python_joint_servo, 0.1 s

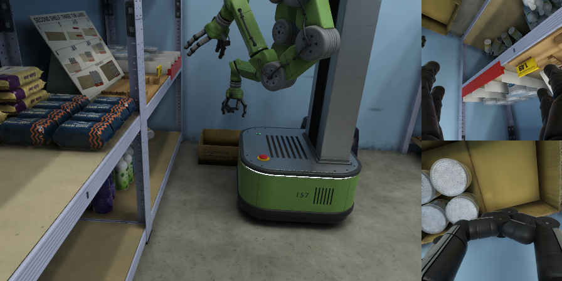R joints 58 -17 25 80 149 108 101, 256 -452 229, 3 4 -100, 97 -23 2, 0, tips 18 27 96, 18 -3 120, -18 55 147, -18 -55 147. L joints -41 -23 57 111 132 134 26, 392 -85 610, 45 -43 -78, 79 59 13, 126, tips 18 74 147, 18 -74 147, -18 -74 147, -18 74 147. Torso joints 265. Base. Camera 296 1318 817, 4 -92 -39, -100 -5 3
right.servo_j([1.011, -0.298, 0.438, 1.391, 2.594, 1.880, 1.764])
right.gripper.move(0.000)
right.move_thumb(0.018, 0.027, 0.096)
right.move_index(0.018, -0.003, 0.120)
right.move_middle(-0.018, 0.055, 0.147)
right.move_ring(-0.018, -0.055, 0.147)
left.servo_j([-0.719, -0.409, 1.001, 1.936, 2.300, 2.343, 0.460])
left.gripper.move(0.126)
left.move_thumb(0.018, 0.074, 0.147)
left.move_index(0.018, -0.074, 0.147)
left.move_middle(-0.018, -0.074, 0.147)
left.move_ring(-0.018, 0.074, 0.147)
torso.move(0.265)
base.move(0.000, 0.000, 0.000)

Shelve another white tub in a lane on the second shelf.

right.servo_j([1.110, -0.282, 0.330, 1.344, 2.654, 1.676, 1.975])
right.move_thumb(0.018, 0.027, 0.099)
right.move_index(0.018, -0.012, 0.109)
right.move_ring(-0.018, -0.054, 0.147)
left.move_middle(-0.018, -0.073, 0.147)
